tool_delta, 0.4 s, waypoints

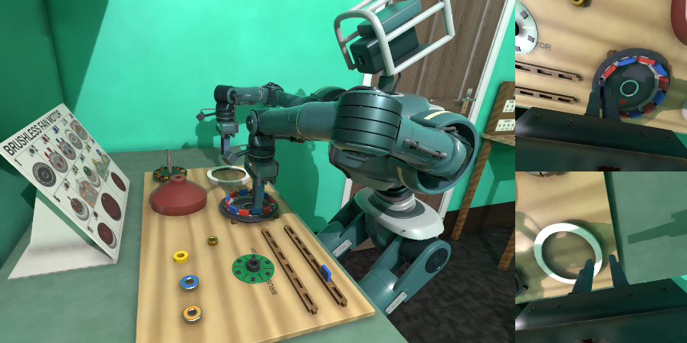R -101 353 1027, 1 100 0, -30 1 95, 28. L 16 362 678, -1 100 0, -31 0 95, 6. Base. Camera 431, 2 38 93, 100 -5 0

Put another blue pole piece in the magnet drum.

L501499508501500501494 B500500500
